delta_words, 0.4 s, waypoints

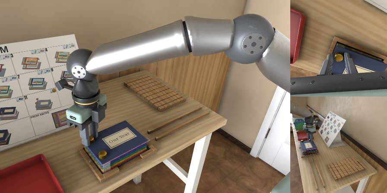R -130 467 509, 0 100 0, 43 0 90, 28. Camera 536, 3 53 84, 100 -6 0

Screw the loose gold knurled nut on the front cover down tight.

R right 0 cw 25 close 28
